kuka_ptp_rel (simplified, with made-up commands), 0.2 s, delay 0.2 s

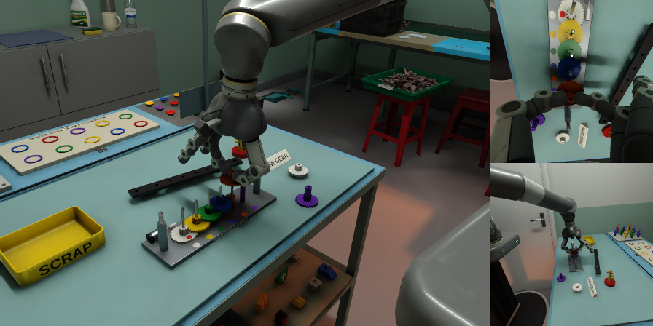R joints 48 61 79 115 -92 77 30, 560 77 99, 9 2 -100, 98 17 9, 9, tips 0 -18 157, 30 110 169, 0 14 160, -30 109 169. Torso joints 734. Base. Camera 34 471 493, 68 -55 -49, -62 -79 3

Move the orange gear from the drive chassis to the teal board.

PTP_REL {A1 2.36, A2 -0.46, A3 1.35, A4 1.33, A5 1.42, A6 -0.30, A7 -9.92}
GRIP(0.0)
SET_index({index_x 0.0, index_y 2.7, index_z -1.4})
SET_ring({ring_x 0.0, ring_y -3.4, ring_z 1.1})
